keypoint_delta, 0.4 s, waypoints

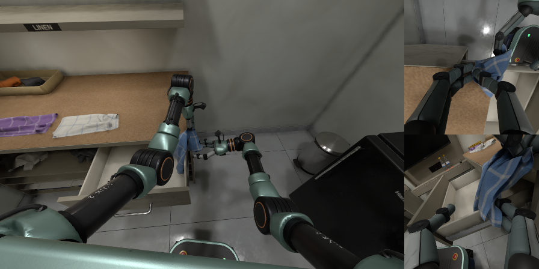R -26 603 402, -97 25 -3, 6 36 93, 61, tips 0 -39 145, 12 39 146, -12 39 147. L -57 550 510, 7 100 0, 9 0 -100, 0, tips 0 12 147, 12 -5 147, -12 -4 147. Base. Head 5 50. Camera 1370, 0 77 64, 100 0 0

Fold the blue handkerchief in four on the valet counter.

R503499506500505513499495486t500508500i500492500m500492500 L500500500501500495500500504t500471483i500522488m500521488 B500500500
